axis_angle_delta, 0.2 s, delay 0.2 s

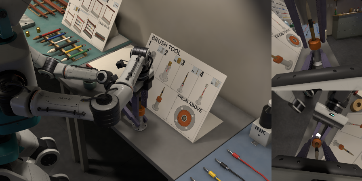R 506 -219 100, 0 0 -100, 84 55 0, 51. L 508 -227 36, 26 -90 -34, -96 -28 0, 29. Camera 51 -1197 1075, 32 71 -63, 91 -41 0

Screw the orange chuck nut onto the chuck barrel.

right position: 0.0 0.0 0.0; rotation: 0.00 0.00 1.00 54.2
left position: 0.0 0.0 0.0; rotation: -0.90 -0.43 -0.01 0.1; gripper: 0.0
